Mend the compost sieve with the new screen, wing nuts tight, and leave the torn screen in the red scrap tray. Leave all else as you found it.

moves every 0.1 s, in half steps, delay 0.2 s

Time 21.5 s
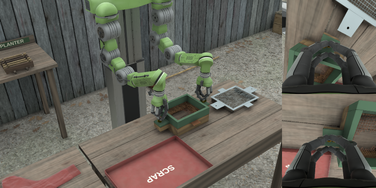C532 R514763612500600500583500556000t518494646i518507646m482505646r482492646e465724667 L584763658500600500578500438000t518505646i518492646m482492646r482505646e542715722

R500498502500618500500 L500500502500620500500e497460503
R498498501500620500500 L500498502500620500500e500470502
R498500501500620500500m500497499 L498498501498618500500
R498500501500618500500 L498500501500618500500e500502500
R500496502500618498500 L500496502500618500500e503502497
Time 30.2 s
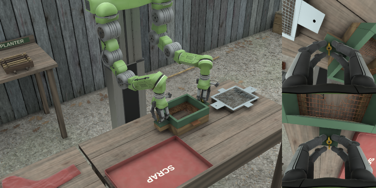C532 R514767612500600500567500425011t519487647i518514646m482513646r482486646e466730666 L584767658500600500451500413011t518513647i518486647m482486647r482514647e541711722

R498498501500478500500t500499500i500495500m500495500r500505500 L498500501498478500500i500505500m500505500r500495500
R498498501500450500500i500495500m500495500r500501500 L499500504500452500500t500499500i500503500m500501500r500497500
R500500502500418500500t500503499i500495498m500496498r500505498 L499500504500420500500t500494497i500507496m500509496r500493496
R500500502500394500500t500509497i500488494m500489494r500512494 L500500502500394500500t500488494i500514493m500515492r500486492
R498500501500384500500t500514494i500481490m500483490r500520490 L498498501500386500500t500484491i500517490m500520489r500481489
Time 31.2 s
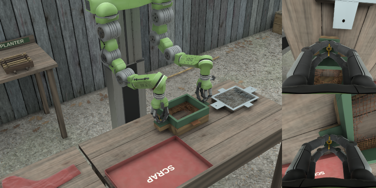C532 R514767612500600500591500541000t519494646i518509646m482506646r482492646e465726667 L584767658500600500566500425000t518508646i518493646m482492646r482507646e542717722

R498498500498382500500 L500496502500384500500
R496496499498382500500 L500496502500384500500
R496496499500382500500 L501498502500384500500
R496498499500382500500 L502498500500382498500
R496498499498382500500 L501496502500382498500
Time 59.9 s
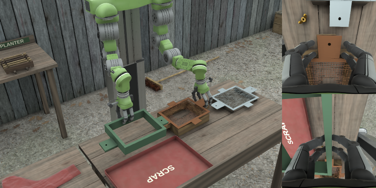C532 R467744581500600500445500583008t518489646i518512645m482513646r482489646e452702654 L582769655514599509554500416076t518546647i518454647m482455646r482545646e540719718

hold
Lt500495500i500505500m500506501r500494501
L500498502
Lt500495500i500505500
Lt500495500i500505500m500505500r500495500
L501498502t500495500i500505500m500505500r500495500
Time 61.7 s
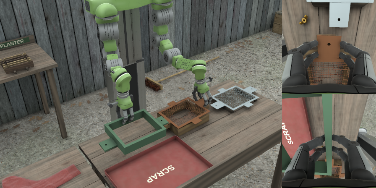C532 R468744581500600500445500583008t519489646i518513646m482513646r482489646e452702654 L582767655515598510554500416057t518536646i518463646m482463647r482537647e540718717

L500466502496500509500
L501472502496500507500
L501482504497500505500
L499490504
L500494502497500503500
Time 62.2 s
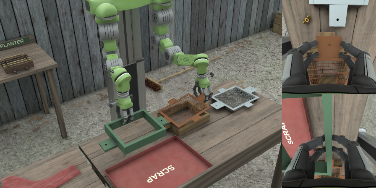C532 R467744581500600500445500584008t519489646i518513646m482513646r482489646e452702654 L583760655510599506554500416058t518537646i518463646m482463647r482537647e541714717

Lt500487498i500516497m500517497r500485497
L499502504t500489498i500512498m500512498r500489498
L500502502500500500500t500502502i500496503m500496503r500505504
Lt500500503i500498504m500498504r500503504
Lt500500502i500498503m500498503r500502503
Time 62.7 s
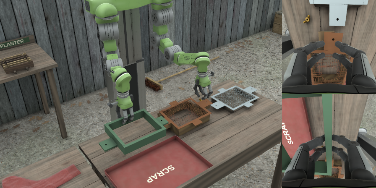C532 R467744581500600500445500583008t519489646i518513646m482513646r482489646e452702654 L582758655508600505554500416026t518523644i518481643m482482643r482519643e541714718

Lr500497501
Lt500495500i500505500m500505500r500496500
Lt500495500r500496500
Li500504500m500504500r500495500
Lt500495500i500505500m500505500r500495500
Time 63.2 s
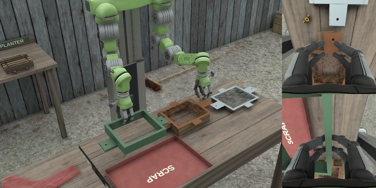C532 R468744581500600500445500583008t519489646i518513646m482513646r482489646e452702654 L582759655508600505554500416022t518519646i518482646m482483646r482518647e541714718

Lt500495500r500495500
Li500505500m500505500r500495500
Lt500495500i500505500m500505500r500495500
Lt500495500i500505500m500505500r500495500
Lt500495500i500505500m500505500r500495500
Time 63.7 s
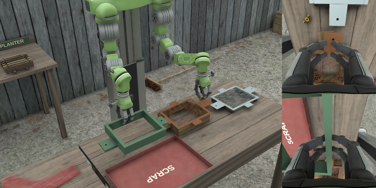C532 R468744581500600500445500583008t519489646i518513646m482513646r482489646e452702654 L582759655508600505554500416008t518512646i518488646m482489646r482511647e541714718

Lt500495500i500505500m500504500r500496500
Lt500496498i500507497m500507497r500493497
Lt500491496i500513494m500514494r500486494
Lt500496498i500507497m500507497r500493497
Li500505498
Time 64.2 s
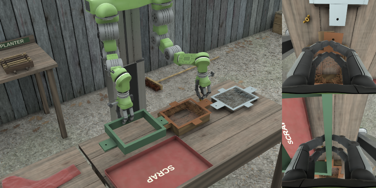C532 R467744581500600500445500583008t519489646i518513646m482513646r482489646e452702654 L582759655508600505554500416000t518506647i518493647m482494647r482507647e541714718

L500498502500500498500t500505501i500496500m500497500r500503500
L500500502t500524502i500477502m500476502r500523502
L500500502503500497500t500536500i500463500m500462500r500537500
L500500500503502495500t500533499i500465500m500465499r500535499
L499502498504502493500m500478498
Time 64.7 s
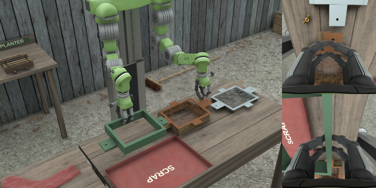C532 R468744581500600500445500583008t519489646i518513646m482513646r482489646e452702654 L582759655509599506554500416008t518513648i518489647m482490647r482511647e541714718

L498502500504500491500
L498502500504500493500
L500502500504502493500
L500502500504502493500
L499502498504500491500
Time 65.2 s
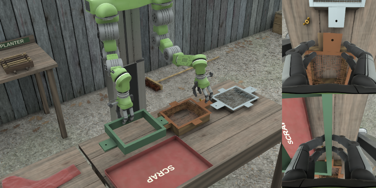C532 R467744581500600500445500583008t519489646i518513646m482513646r482489646e452702654 L582760654515598509553500415075t518546647i518455647m482455647r482545646e540714716

L499502498504500491500
L498502500504502493500
L498502500506502493500
L500500500506500493500
L500500500504500493500
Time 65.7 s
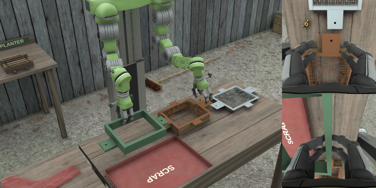C532 R467744581500600500445500583008t519489646i518513646m482513646r482489646e452702654 L582760653523596513552499415076t518546647i518454647m482455647r482546646e539714715

L499502498504502493500
L499502498504502493500
L500502500504500493500
L500502500504500491500
L498502500504502493500
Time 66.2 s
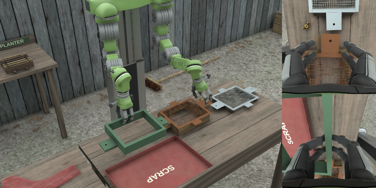C532 R467744581500600500445500583008t519489646i518513646m482513646r482489646e452702654 L582761652529594518551500414076t518546647i518454647m482455647r482546646e538714713

L498502500504502493500
Rt499533477i501456469m501456468r501545467 L500502500504500493500
L500502498504500493500
L500504500504502493500
L501510502503502495500
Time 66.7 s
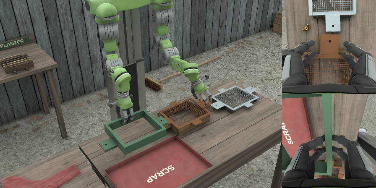C532 R467744581500600500445500583008t519489646i518513646m482513646r482489646e452702654 L583762651536591521551500414076t518546647i518454647m482455647r482546646e537714711

L505512505503500497500
L509516506
L510518509
L508518508
L508518508
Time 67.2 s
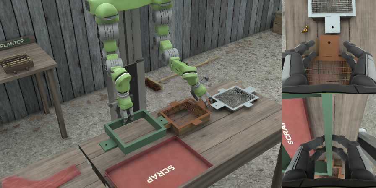C532 R467744581500600500445500583008t518489646i518513646m482513646r482489646e452702654 L584765651540588524551501414076t518546647i518454647m482455647r482546646e537716710

L507512506
L505508505
hold
hold
hold
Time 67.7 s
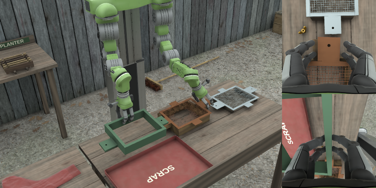C532 R467744581500600500445500583008t518489646i518513646m482513646r482489646e452702654 L586769652540588524551501414076t518546647i518454647m482455647r482546646e537718711

L500500502t500495500i500504500m500505500r500495500
L501502504t500490500i500510500r500490500
L501500504501500502500t500495500m500505500r500495500
Lt500495500i500505500m500505500r500495500
L500498502500500500500t500497500i500503500m500505500r500496500
Lt500499500m500501500r500499500
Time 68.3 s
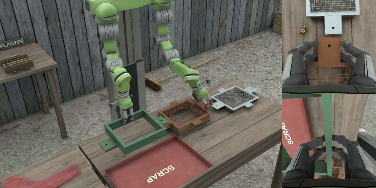C532 R467744581500600500445500583008t518489646i518513646m482513646r482489646e452702654 L586769653539589525550502414060t518539647i518462647m482459647r482539646e537718711

Lt500494499i500511498m500509499r500491499
Lm500508499
Lt500493499i500510498m500508499r500491499
Lt500492499i500511499m500507499r500491499
Li500512499m500508499r500490499
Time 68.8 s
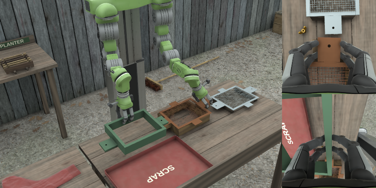C532 R467744581500600500445500583008t518489646i518513646m482513646r482489646e452702654 L586769653540588525551501414055t518536646i518465646m482466646r482535646e537718711

Lt500491498i500514497m500510498r500489498
Lt500494499i500511498m500507499r500493499
Lt500496499i500508499m500504499r500496499
L501498502498500501500t500497500i500506500m500502500r500497500
L501496502497500503500t500498500i500504500m500501500r500498500
L501496504497500505500t500498500i500503500m500501500r500498500
L501496504497500505500t500498500m500500499r500499500
L501494502497500505500t500499500i500502500
